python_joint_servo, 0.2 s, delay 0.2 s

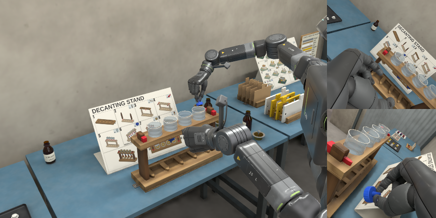R joints 108 70 -120 79 -26 56 108, 488 -359 232, 5 32 -95, 53 79 29, 0, tips 15 38 123, 16 56 125, 7 45 63, -10 41 57, -22 41 51. L joints 53 71 -39 125 88 -44 82, 434 153 367, 2 -91 -42, -98 -9 15, 30, tips 15 -16 124, 15 -78 126, 7 -44 74, -10 -40 66, -22 -39 59. Torso joints 339. Base. Camera 339 1061 910, 20 -87 -45, -98 -20 -4
right.servo_j([1.882, 1.223, -2.098, 1.378, -0.450, 0.981, 1.886])
right.gripper.move(0.000)
right.move_thumb(0.015, 0.038, 0.123)
right.move_index(0.016, 0.056, 0.125)
right.move_middle(0.007, 0.045, 0.063)
right.move_ring(-0.010, 0.041, 0.057)
right.move_little(-0.022, 0.041, 0.051)
left.servo_j([0.918, 1.232, -0.684, 2.176, 1.528, -0.763, 1.437])
left.gripper.move(0.030)
left.move_thumb(0.015, -0.016, 0.124)
left.move_index(0.015, -0.078, 0.126)
left.move_middle(0.007, -0.044, 0.074)
left.move_ring(-0.010, -0.040, 0.066)
left.move_little(-0.022, -0.039, 0.059)
torso.move(0.339)
base.move(0.000, 0.000, 0.000)

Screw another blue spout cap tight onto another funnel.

right.servo_j([2.005, 1.207, -2.124, 1.442, -0.331, 1.005, 2.213])
right.move_thumb(0.016, 0.047, 0.120)
right.move_index(0.018, 0.047, 0.121)
right.move_little(-0.021, 0.042, 0.051)
left.servo_j([0.809, 1.198, -0.677, 2.226, 1.401, -0.557, 1.686])
left.move_thumb(0.015, -0.015, 0.124)
left.move_index(0.016, -0.079, 0.126)
left.move_little(-0.021, -0.039, 0.059)
